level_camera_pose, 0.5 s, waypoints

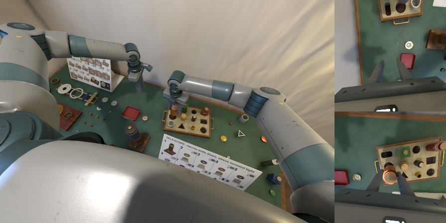R 46 684 400, 0 100 -1, 88 -1 -47, 49. L -167 635 525, 0 100 0, -17 0 -99, 45. Base. Camera 812, 0 87 49, 100 0 0
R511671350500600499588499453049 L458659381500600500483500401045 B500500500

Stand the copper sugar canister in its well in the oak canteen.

R510683351500600500588500453039
